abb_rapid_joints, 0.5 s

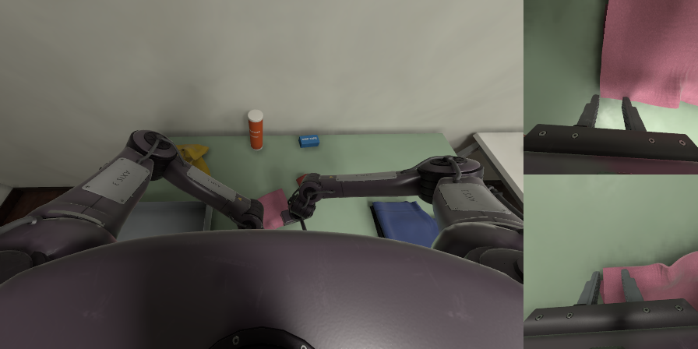R joints 57 37 -110 104 -55 -35 133, 293 -130 33, 0 0 -100, -29 96 0, 33. L joints 65 8 -130 105 -54 -35 35, 203 34 33, 1 0 -100, 50 -87 0, 36. Torso joints 871. Base. Head 0 62. Camera 120 -1 783, 47 0 -88, 0 -100 0
T_ROB_R: MoveAbsJ [56.9,37.5,-109.6,104.1,-54.8,-34.5,133.3], vmax, fine, tool0;
T_ROB_R: g_MoveTo 33.2;
T_ROB_L: MoveAbsJ [65.5,8.2,-129.6,105.4,-53.6,-34.8,34.6], vmax, fine, tool0;
T_ROB_L: g_MoveTo 35.8;
Set_torso [871.4];
Set_base [0.0,0.0,0.0];
Set_head [0.0,62.0];

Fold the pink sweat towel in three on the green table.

T_ROB_R: MoveAbsJ [56.9,37.2,-109.4,103.9,-55.1,-34.5,133.5], vmax, fine, tool0;
Set_base [0.0,0.2,0.0];
